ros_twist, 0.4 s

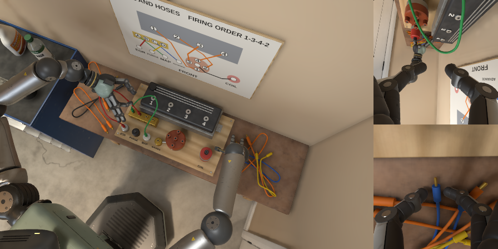R 714 -260 26, 12 4 -99, 94 33 12, 23, tips 0 -21 145, 23 101 131, 0 19 146, -23 98 133. L 598 206 325, 33 -69 -64, 91 41 2, 27, tips 0 23 145, 23 -100 131, 0 -21 146, -23 -102 129. Base. Camera 404 -226 1309, 23 18 -96, 61 -79 0

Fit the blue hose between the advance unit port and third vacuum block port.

right_twist: {linear: {x: 0.001, y: -0.002, z: -0.022}, angular: {x: 0.00, y: 0.00, z: 0.00}}
right_gripper: {position: 0.023}
right_thumb: {thumb_x: 0.000, thumb_y: 0.000, thumb_z: 0.000}
right_index: {index_x: 0.000, index_y: 0.000, index_z: 0.000}
right_middle: {middle_x: 0.000, middle_y: 0.000, middle_z: 0.000}
right_ring: {ring_x: 0.000, ring_y: 0.002, ring_z: -0.003}
left_twist: {linear: {x: -0.001, y: 0.000, z: 0.001}, angular: {x: 0.00, y: 0.00, z: 0.00}}
left_gripper: {position: 0.026}
left_thumb: {thumb_x: 0.000, thumb_y: 0.000, thumb_z: 0.000}
left_index: {index_x: 0.000, index_y: 0.000, index_z: 0.000}
left_middle: {middle_x: 0.000, middle_y: 0.000, middle_z: 0.000}
left_ring: {ring_x: 0.000, ring_y: 0.000, ring_z: 0.000}
cmd_vel: {linear: {x: 0.000, y: 0.000}, angular: {z: 0.000}}
